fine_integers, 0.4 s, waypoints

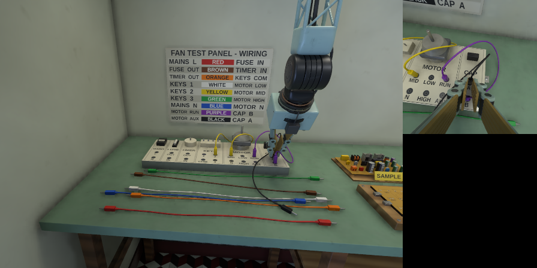R 151 -737 73, 0 -51 -86, -100 0 0, 11. Base. Camera 361 2 416, 8 -93 -36, -100 -8 1
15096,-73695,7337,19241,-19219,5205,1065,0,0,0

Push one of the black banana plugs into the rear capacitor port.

15086,-74036,5428,19244,-19245,5175,0,-15,4,1
